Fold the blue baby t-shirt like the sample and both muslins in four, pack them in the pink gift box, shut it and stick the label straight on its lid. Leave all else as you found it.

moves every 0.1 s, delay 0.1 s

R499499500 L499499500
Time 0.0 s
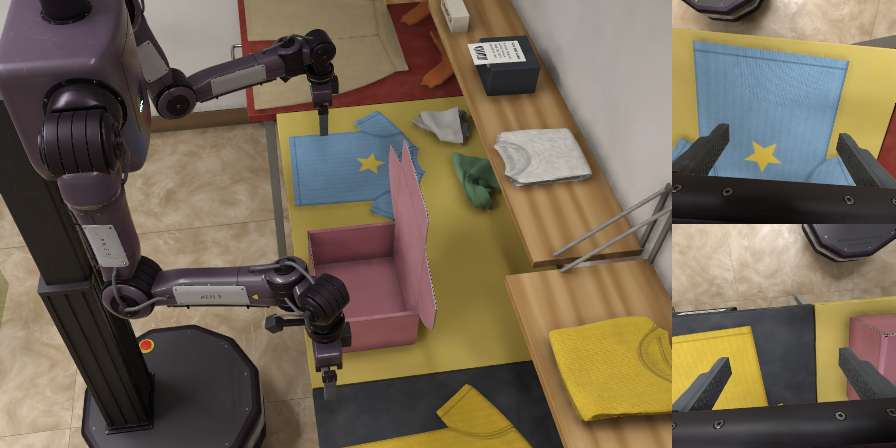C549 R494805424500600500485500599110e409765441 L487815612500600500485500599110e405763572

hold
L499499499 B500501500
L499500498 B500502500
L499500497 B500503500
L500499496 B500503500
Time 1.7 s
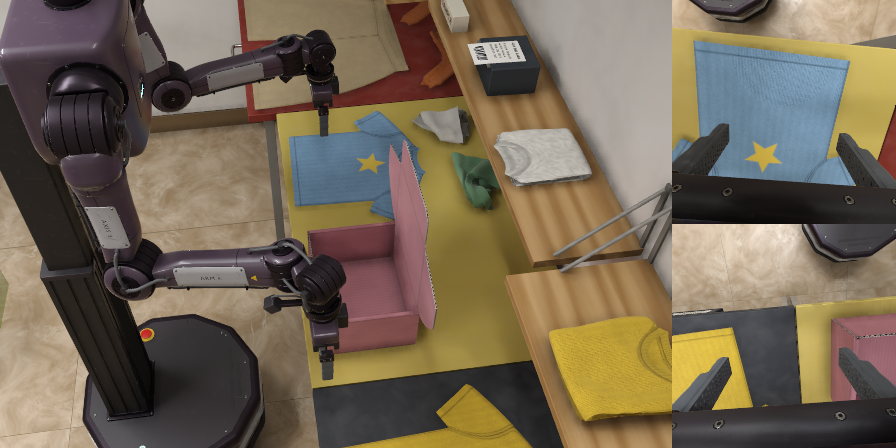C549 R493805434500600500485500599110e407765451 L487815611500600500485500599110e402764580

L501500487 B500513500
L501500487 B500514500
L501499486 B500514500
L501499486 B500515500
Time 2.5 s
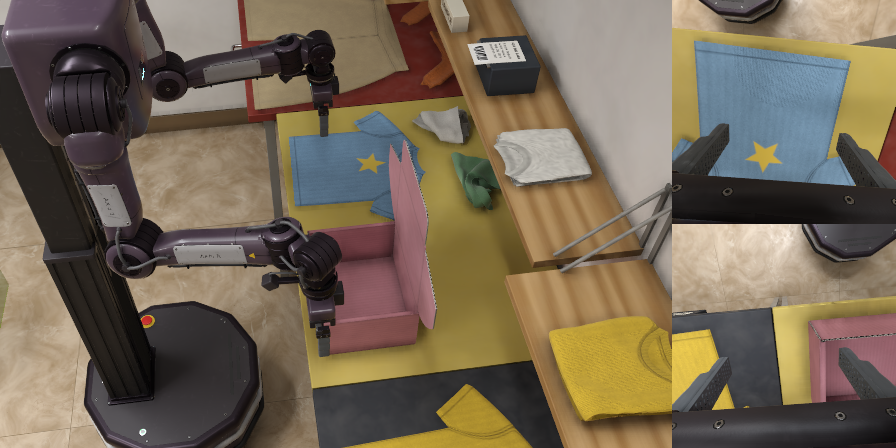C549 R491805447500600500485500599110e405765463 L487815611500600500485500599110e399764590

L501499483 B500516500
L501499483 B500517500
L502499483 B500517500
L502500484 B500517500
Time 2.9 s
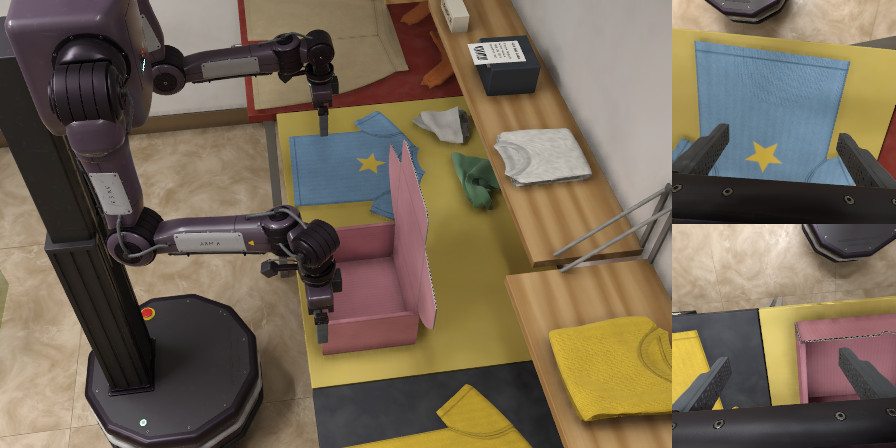C549 R490805454500600500485500599110e405765470 L487815611500600500485500599110e397764596

L502500484 B500517500
L501499483 B500517500
L501499483 B500517500
L501499483 B500517500
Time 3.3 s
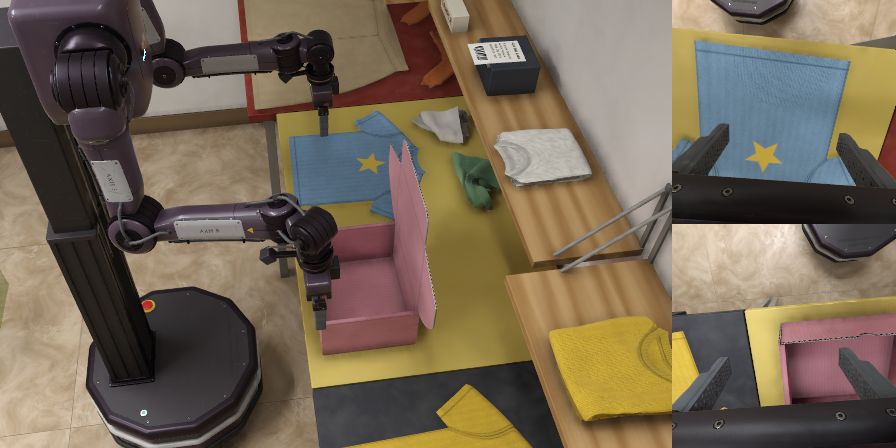C549 R489805462500600500485500599110e403765478 L487815611500600500485500599110e397764602

L502500483 B500517500
L502500484 B500517500
L501499484 B500517500
L501499484 B500517500
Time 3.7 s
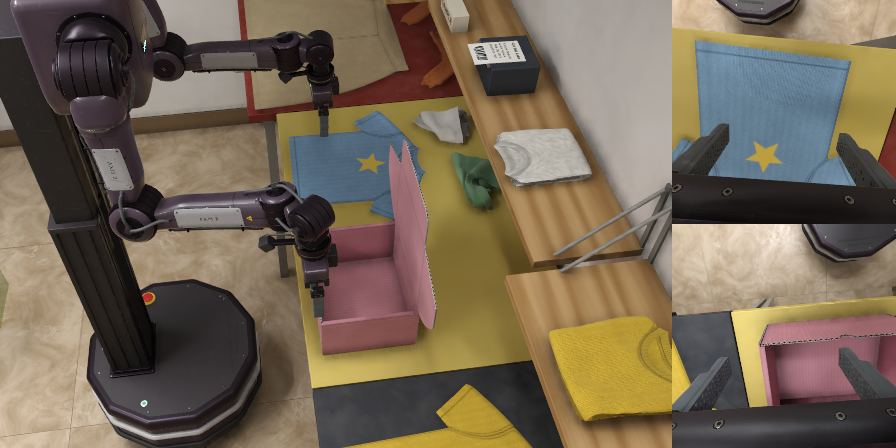C549 R488805469500600500485500599110e402765485 L487815611500600500485500599110e396764608

L501499484 B500517500
L501500484 B500516500
L501500485 B500515500
L501499485 B500515500
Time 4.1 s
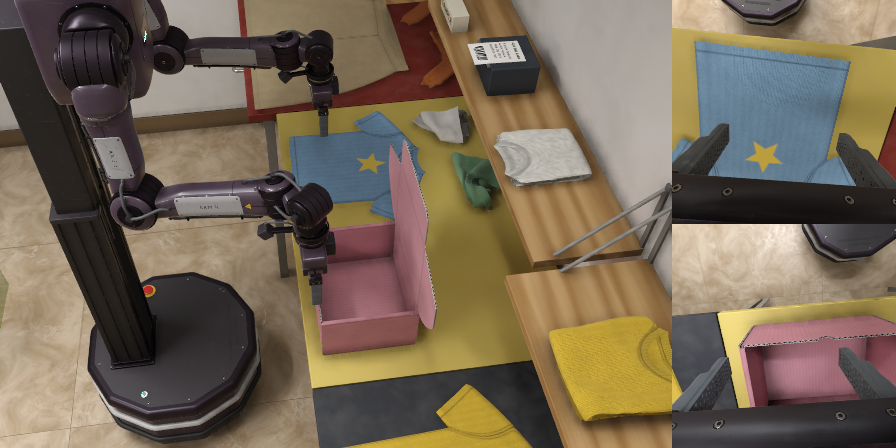C549 R486805476500600500485500599110e401765492 L487815611500600500485500599110e396764615

L502499485 B500515500
L501499486 B500515500
L501499487 B500514500
L500500488 B500513500
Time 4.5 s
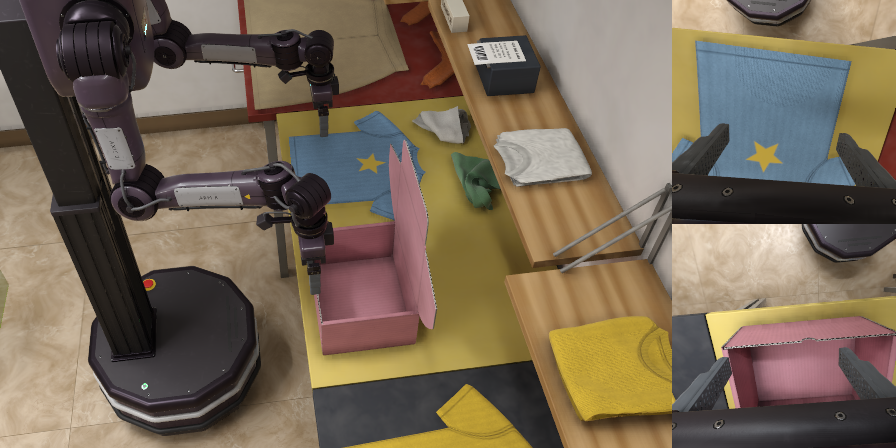C549 R486805483500600500485500599110e400765499 L487815611500600500485500599110e397763620

L501500488 B500513500
L501499488 B500512500
L501499489 B500512500
L500499490 B500511500
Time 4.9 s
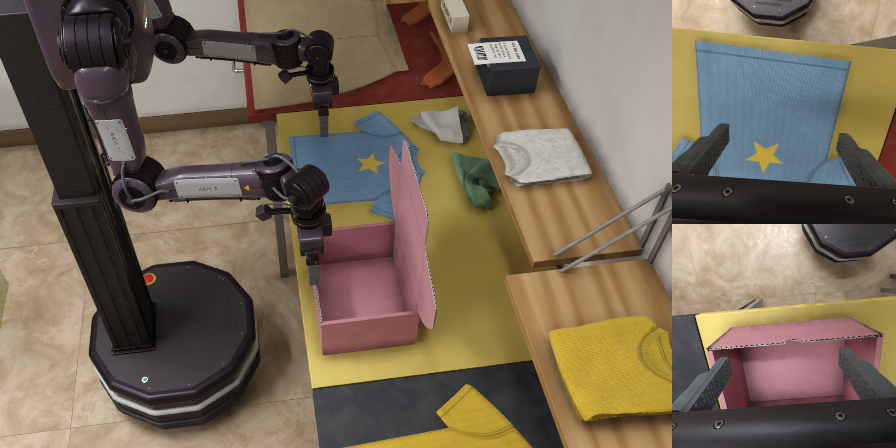C549 R485805488500600500485500599110e399765504 L487815611500600500485500599110e397763624

L500499490 B500510500
L500499491 B500509500
L500499492 B500509500
L500499493 B500508500
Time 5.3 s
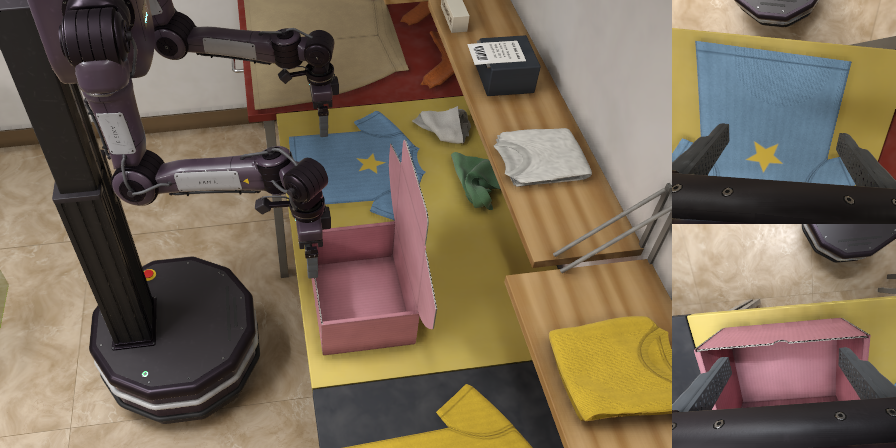C549 R484805492500600500485500599110e399765509 L487815611500600500485500599110e398763628

L500500494 B500507500
L500500495 B500506500
L499499495 B500506500
L499499495 B500505500
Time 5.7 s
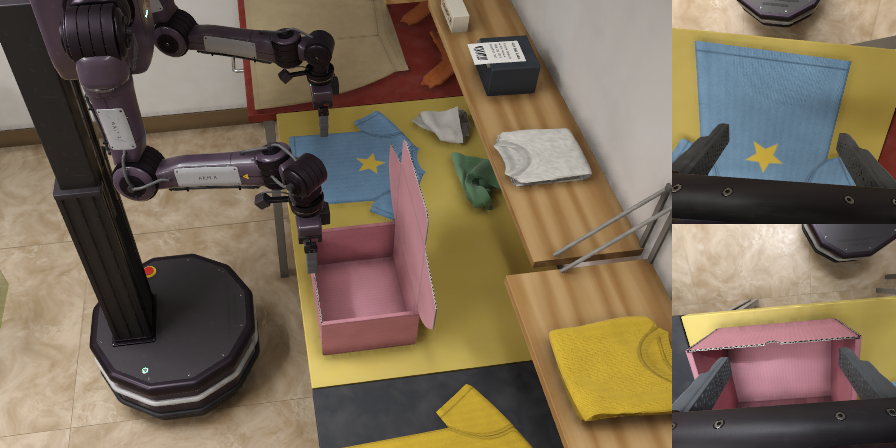C549 R484805495500600500485500599110e398765512 L487815611500600500485500599110e398762630

L499499497 B500504500
L500499498 B500503500
hold
L499499499 B500501500
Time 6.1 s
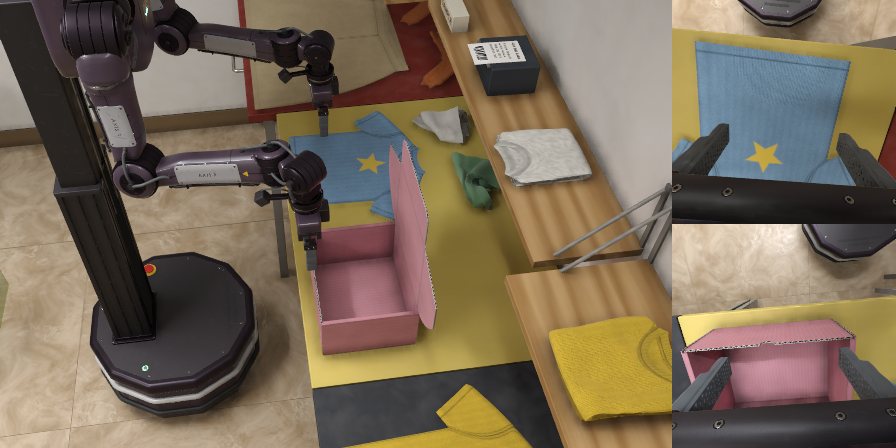C549 R483805497500600500485500599110e398765514 L487815611500600500485500599110e398762631

hold
hold
hold
B501500499
B507500496
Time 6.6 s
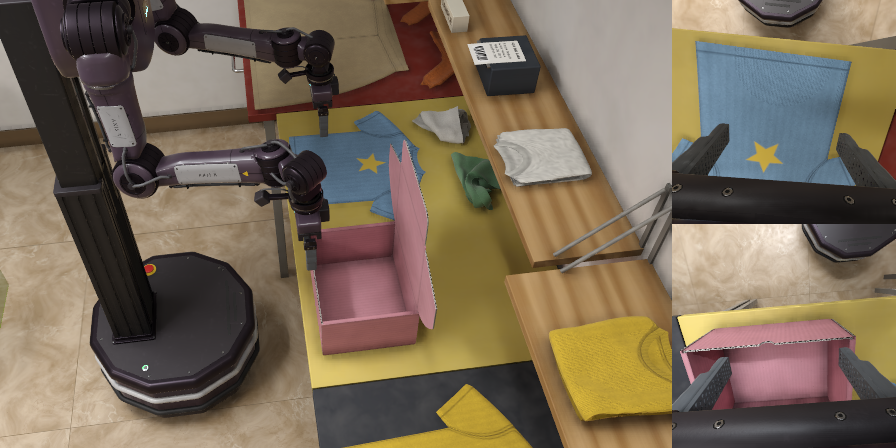C549 R483805497500600500485500599110e398765514 L487815611500600500485500599110e398762631

B518500491
B529500485
B537499480
B542499477
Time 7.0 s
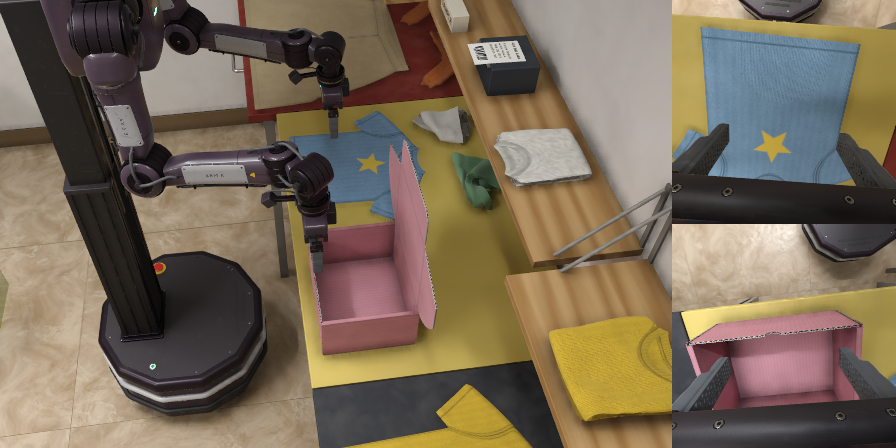C549 R489804495500600500489500599110e404765514 L496815608500600500489500599110e407762631

B544499477
B542499477
B538499479
B530500483
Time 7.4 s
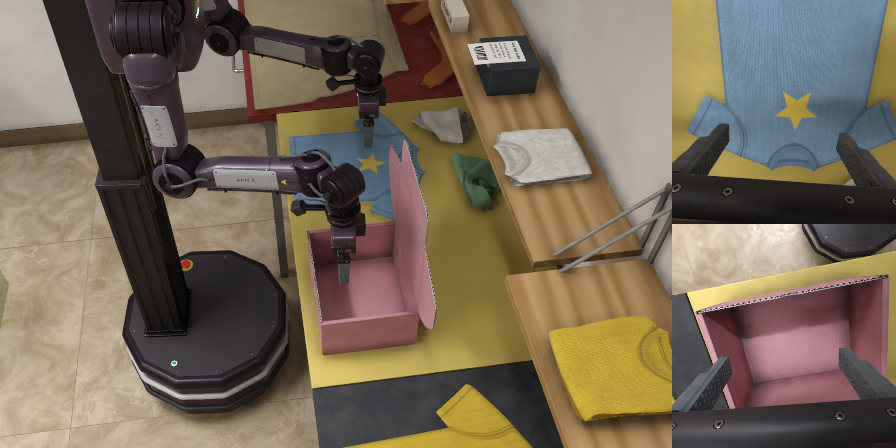C549 R503805488499600500496500600110e417765514 L518815601499600500496500600110e429762631

B521500489
B510500495
hold
hold
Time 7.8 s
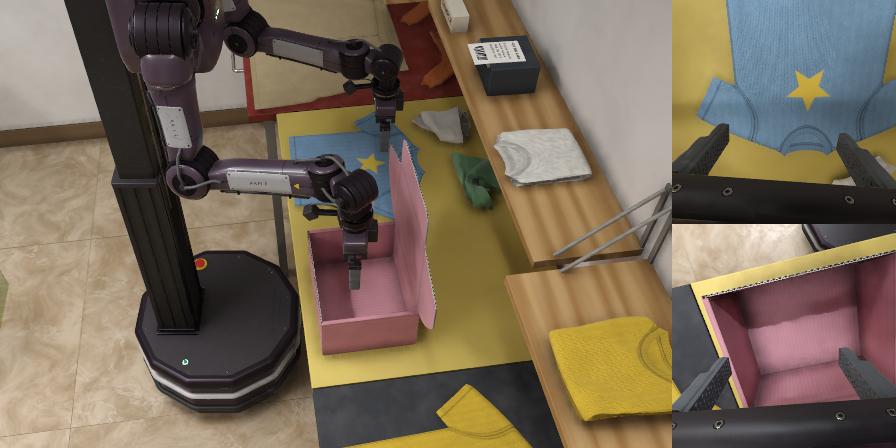C549 R507805485500600500498500600110e424765513 L526815597500600500498500600110e440762630

R498502511501502496493 L498499498498505498495 B500500500
R501506522501505494487 L502502495497511497491
R501508527501506493500 L503503494497513497500
R499507527501505492480 L501503494496513496486
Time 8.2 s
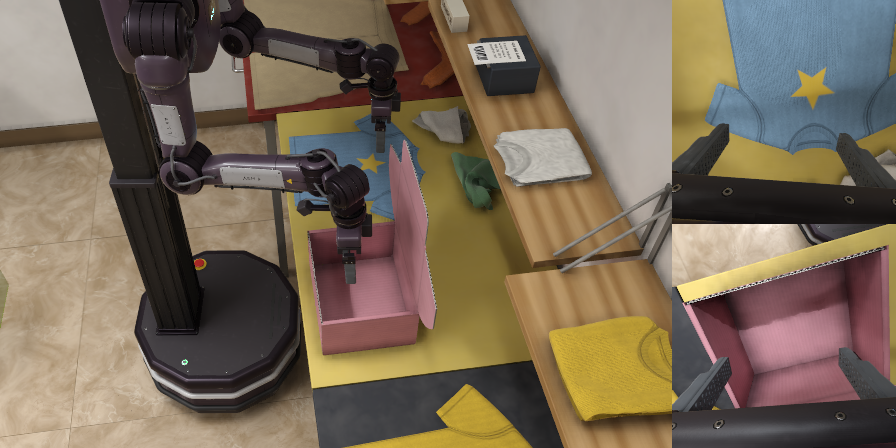C549 R507806491506600501503499600110e422765517 L526815596503600497509502600110e439762629

R496505527502505492500 L499501494496513496500
R494502528502506493483 L499500494497513496494
R493502530502510495500 L499501493496513496500
R494502529502512498500 L500501494496512496500
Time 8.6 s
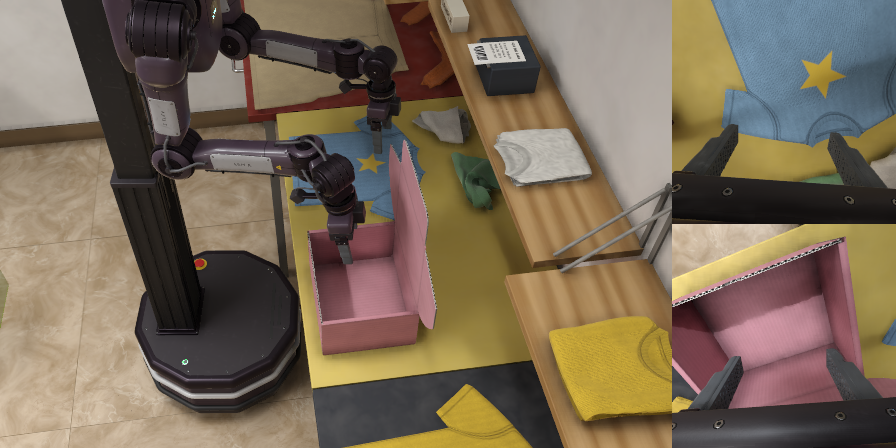C549 R505809503517599503512495599085e415766528 L526816593507599491529507596092e437763627

R496501518501508500500 L501500496498507497500
R498500506
R499499502500501500495 L499500500500501500495
R496499512501505500500 L499500499499505499500e503500501
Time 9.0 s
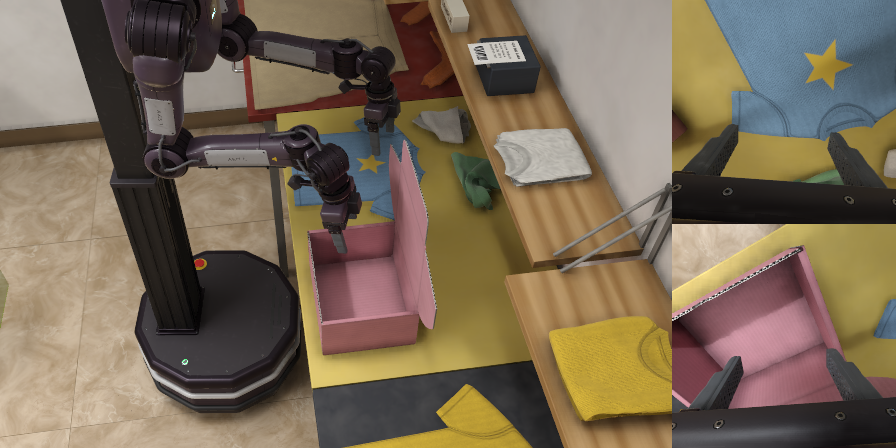C549 R504809509518598502522494597080e411765529 L526817591509599488538508592087e435763626

R492500525502511500500 L499501496497509497500
R492500522502509500500 L499501497498507498500
R495499510 L498500499499503499500
R499499502500500500495 L499499500499501500495e505499502
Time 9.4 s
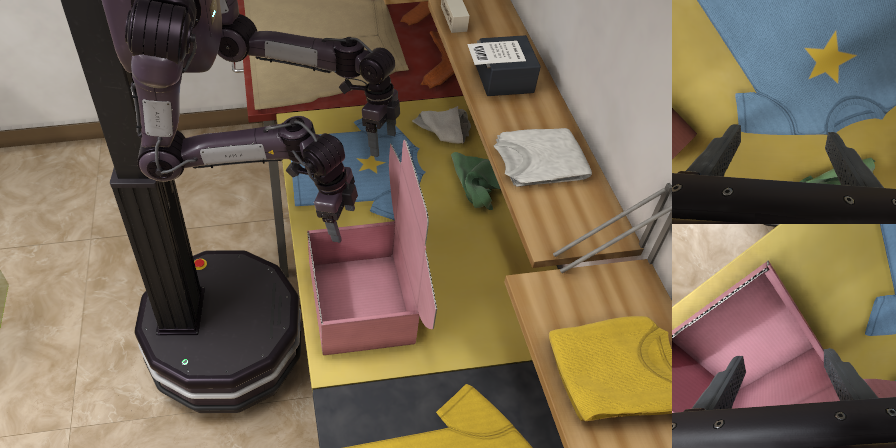C549 R502809517518598502533492594080e407765526 L526817590510598485546509588087e435763626

R497500509501504500500 L500500498499504499500
R493500524502510500495 L501501496498508497496
R488499534503514500500 L500501495497512496500
R485500536503515500495 L499501494496513496495
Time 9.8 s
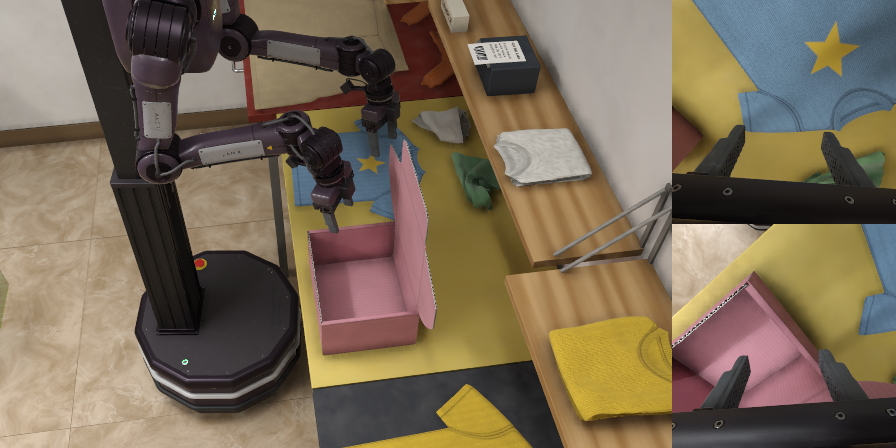C549 R500809524518598502542490590070e406765524 L527818588511598481554510583078e436763627

R486500535503515500500 L499501494496513497500e506498499
R487500534503515500495 L500501493496513497495e508498501
R487501532503515500500 L501501494496513496500e507498501
R488501530503515500497 L500502493496513496496
